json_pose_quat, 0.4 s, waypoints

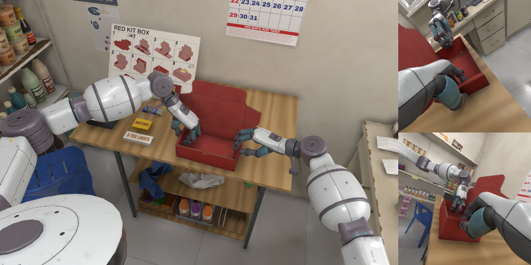R 805 -221 885, 5 60 -80, 35 74 57, 5, tips 28 60 148, 31 82 155, 10 88 156. L 834 20 846, 0 12 -99, -2 99 12, 3, tips 18 -49 150, 37 -70 148, 7 -73 150. Base. Camera 75 -253 1720, 67 18 -72, 28 -96 2
{"right": {"position": [0.805, -0.221, 0.885], "rotation": [0.034, -0.175, -0.932, -0.314], "gripper": 0.005, "thumb": [0.028, 0.060, 0.148], "index": [0.031, 0.082, 0.155], "middle": [0.010, 0.088, 0.156]}, "left": {"position": [0.834, 0.020, 0.846], "rotation": [0.000, 0.010, -0.998, -0.058], "gripper": 0.003, "thumb": [0.018, -0.049, 0.150], "index": [0.037, -0.070, 0.148], "middle": [0.007, -0.073, 0.150]}, "base": [0.000, 0.000, 0.000]}

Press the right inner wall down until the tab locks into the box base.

{"right": {"position": [0.807, -0.219, 0.879], "rotation": [0.039, -0.191, -0.929, -0.315], "gripper": 0.000, "thumb": [0.038, 0.067, 0.140], "index": [0.030, 0.094, 0.155], "middle": [0.009, 0.085, 0.152]}, "left": {"position": [0.832, 0.017, 0.843], "rotation": [0.003, 0.004, -0.998, -0.058], "gripper": 0.000, "thumb": [0.031, -0.089, 0.127], "index": [0.031, -0.053, 0.140], "middle": [0.007, -0.064, 0.146]}}
